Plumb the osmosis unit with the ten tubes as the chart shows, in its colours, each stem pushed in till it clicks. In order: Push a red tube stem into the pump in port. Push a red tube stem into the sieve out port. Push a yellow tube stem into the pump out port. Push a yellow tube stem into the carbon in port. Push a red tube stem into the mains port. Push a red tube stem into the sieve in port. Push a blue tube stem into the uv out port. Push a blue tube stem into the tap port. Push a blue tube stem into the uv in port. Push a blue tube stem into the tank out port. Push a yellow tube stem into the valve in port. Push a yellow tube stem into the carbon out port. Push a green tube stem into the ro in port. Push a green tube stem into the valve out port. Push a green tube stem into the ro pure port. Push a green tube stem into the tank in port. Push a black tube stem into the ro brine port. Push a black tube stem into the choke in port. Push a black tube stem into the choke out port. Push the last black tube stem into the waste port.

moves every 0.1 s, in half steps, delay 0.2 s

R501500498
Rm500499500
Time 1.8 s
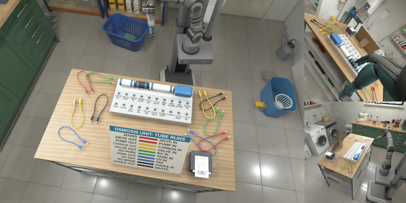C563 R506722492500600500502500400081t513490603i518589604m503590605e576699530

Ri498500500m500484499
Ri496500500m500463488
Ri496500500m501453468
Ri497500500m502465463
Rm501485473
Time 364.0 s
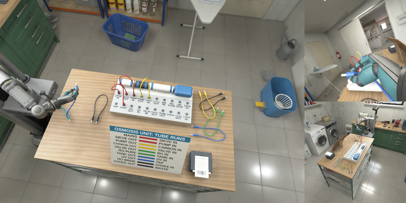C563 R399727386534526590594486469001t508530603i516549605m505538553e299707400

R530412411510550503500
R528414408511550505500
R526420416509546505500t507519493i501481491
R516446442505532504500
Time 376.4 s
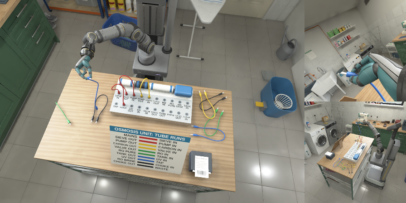C563 R428687380553521418416500446002t508528604i513549605m505538553e474713485

hold
hold
hold
hold
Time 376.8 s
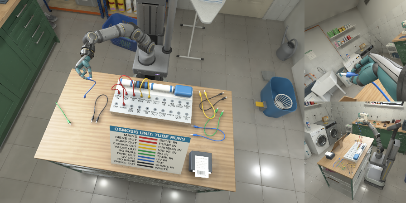C563 R428687380553521418416500446002t507528604i514548605m505538553e474713485

hold
Rt504510497
hold
hold
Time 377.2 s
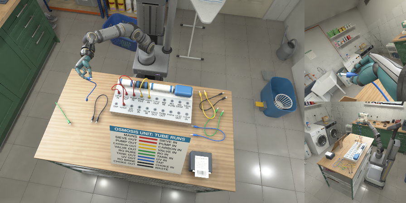C563 R428687380553521418416500446002t506528604i515548605m505538553e474713485

hold
hold
hold
hold
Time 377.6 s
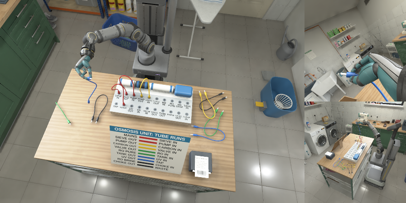C563 R428687380553521418416500446002t507528604i515548605m505538553e474713485

hold
hold
hold
hold
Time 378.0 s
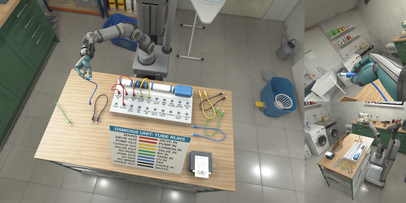C563 R428687380553521418416500446002t507528604i515548605m505538553e474713485

hold
hold
hold
hold
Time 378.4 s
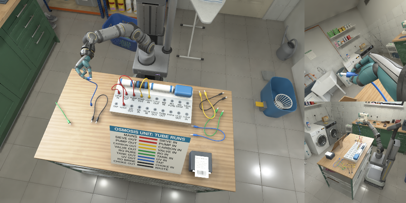C563 R428687380553521418416500446002t507528604i515548605m505538553e474713485

hold
hold
hold
hold
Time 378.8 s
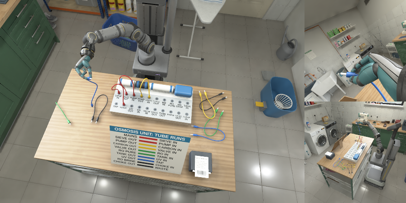C563 R428687380553521418416500446002t507528604i515548605m505538553e474713485

Rt504510497
hold
hold
hold
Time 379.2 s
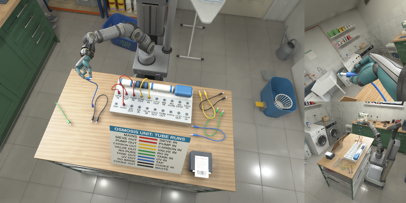C563 R428687380553521418416500446002t508528604i515548605m505538553e474713485

hold
hold
hold
hold
